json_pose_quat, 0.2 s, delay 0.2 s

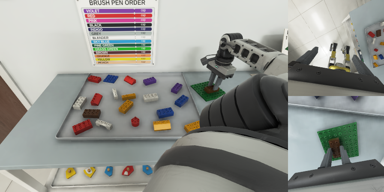R 151 -703 44, 0 0 -100, 83 -55 0, 25. L 374 153 388, 0 0 -100, 0 -100 0, 110. Base. Head -53 41. Camera 91 -68 445, 46 -61 -65, -80 -60 0
{"right": {"position": [0.151, -0.703, 0.044], "rotation": [0.001, 0.882, 0.472, 0.001], "gripper": 0.025}, "left": {"position": [0.374, 0.153, 0.388], "rotation": [0.000, 1.000, 0.001, 0.001], "gripper": 0.110}, "base": [0.000, 0.000, 0.000], "head": [-0.928, 0.709]}

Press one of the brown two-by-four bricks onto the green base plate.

{"right": {"position": [0.151, -0.703, 0.028], "gripper": 0.023}, "head": [-0.927, 0.708]}
